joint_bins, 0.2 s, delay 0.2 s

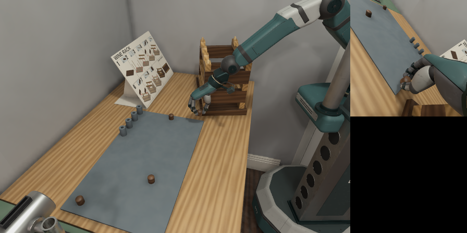R joints -90 39 93 11 0, 42 647 834, 0 0 -100, -1 100 0, 16, tips 15 30 125, 22 60 126, 4 61 125. Torso joints 527. Base. Camera -751 732 1403, 80 2 -60, 1 -100 -3

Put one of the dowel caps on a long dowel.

128 102 144 138 128 3 128 129 128 128 127 128 128 128 128 128 128 128 128
